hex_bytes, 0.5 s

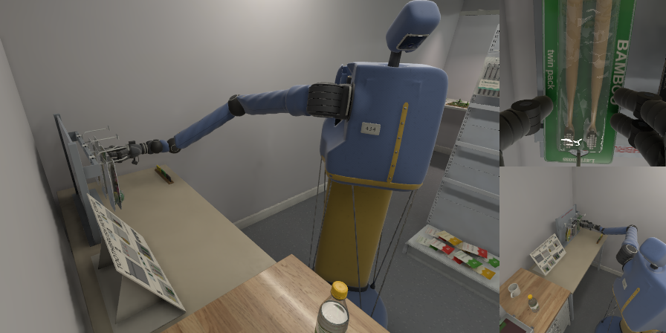R -711 546 1257, -78 -6 -62, 62 0 -79, 64, tips 0 -44 176, 15 43 178, -15 42 178. Base. Camera 1582, 1 43 90, 100 -2 0

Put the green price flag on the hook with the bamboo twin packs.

7E38096058008397FF933800800800800800800800800800800800800
